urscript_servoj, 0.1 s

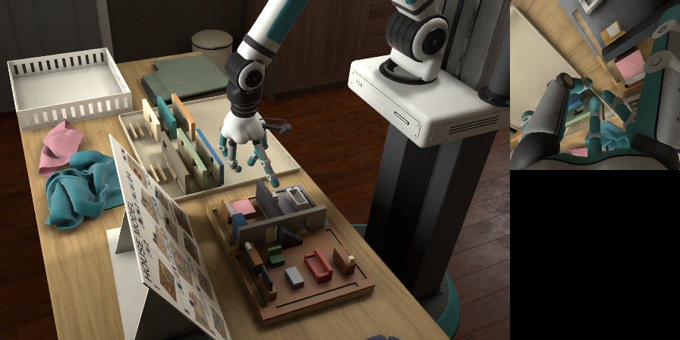R joints -3 28 118 -4 36 6, 516 10 121, -2 -5 -100, 100 -1 -2, 24, tips 0 -20 147, 111 -36 131, 11 16 146, -12 16 146, -112 -37 130. Torso joints 683. Base. Camera 920 954 867, -34 -73 -60, -92 40 3
servoj([-0.0438, 0.4844, 2.0561, -0.0752, 0.6235, 0.1130])
rq_move(217)
set_thumb([0.000, -0.020, 0.147])
set_index([0.111, -0.036, 0.131])
set_middle([0.011, 0.016, 0.146])
set_ring([-0.012, 0.016, 0.146])
set_little([-0.112, -0.037, 0.130])
set_torso([0.683])
set_base([0.000, 0.000, 0.0000])

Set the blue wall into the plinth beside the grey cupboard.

servoj([0.0528, 0.5081, 2.0204, -0.1962, 0.6267, 0.0987])
rq_move(216)
set_index([0.114, -0.037, 0.128])
set_little([-0.112, -0.036, 0.130])
set_base([0.000, 0.000, -0.0003])
